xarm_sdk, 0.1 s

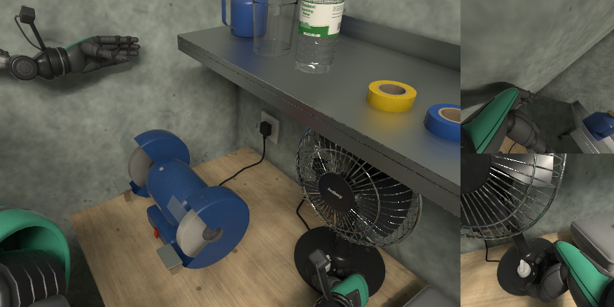R 353 -627 55, 70 31 -64, 41 -91 0, 27, tips 15 17 124, 16 75 125, 6 43 75, -10 40 66, -22 39 60. L 604 -123 426, 20 -98 -8, -98 -21 1, 96, tips 15 12 123, 21 -106 124, 4 -106 125, -13 -107 122, -28 -104 102. Camera -139 -508 697, 80 16 -58, 19 -98 0
right.set_servo_cartesian([352.9, -627.1, 55.0, 179.9, -50.2, 24.2])
right.set_gripper_position(238)
right.move_thumb(15.3, 17.5, 124.3)
right.move_index(15.5, 75.2, 125.2)
right.move_middle(5.9, 43.4, 74.6)
right.move_ring(-10.1, 39.9, 66.2)
right.move_little(-21.7, 39.2, 59.8)
left.set_servo_cartesian([604.4, -123.4, 426.0, 173.7, -85.7, -71.8])
left.set_gripper_position(850)
left.move_thumb(15.1, 12.0, 123.1)
left.move_index(21.1, -105.6, 124.2)
left.move_middle(4.0, -106.2, 125.3)
left.move_ring(-12.6, -106.9, 121.5)
left.move_little(-28.1, -104.4, 102.2)

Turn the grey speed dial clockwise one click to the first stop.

right.set_servo_cartesian([372.7, -623.4, 53.6, 179.9, -50.1, 24.3])
right.move_thumb(15.2, 17.7, 124.3)
right.move_index(15.5, 75.4, 125.2)
right.move_middle(5.9, 43.5, 75.0)
right.move_ring(-10.2, 39.9, 66.3)
right.move_little(-21.2, 38.4, 59.3)
left.set_servo_cartesian([604.3, -123.2, 426.1, 173.2, -85.7, -71.4])
